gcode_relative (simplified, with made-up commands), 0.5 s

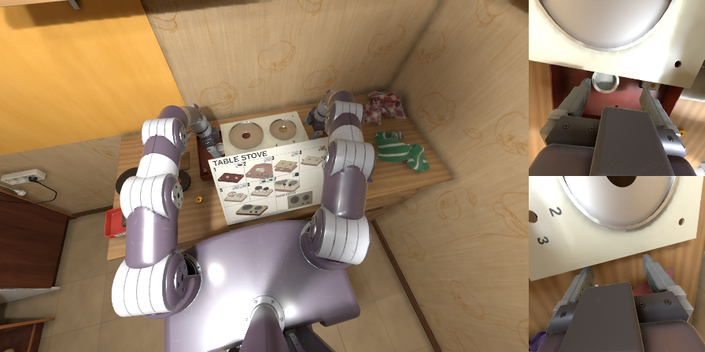R 599 -383 59, 18 16 -97, 98 -3 17, 90. L 597 66 65, -1 -21 -98, -100 0 1, 90. Base. Camera 8 -17 827, 46 -11 -88, -23 -97 0

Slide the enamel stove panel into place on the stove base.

T1 G91 G1 X-0.2 Y8.0 Z1.0 A0.0 B1.5 C0.0 S90.0
T2 G91 G1 X-1.6 Y-12.6 Z-1.0
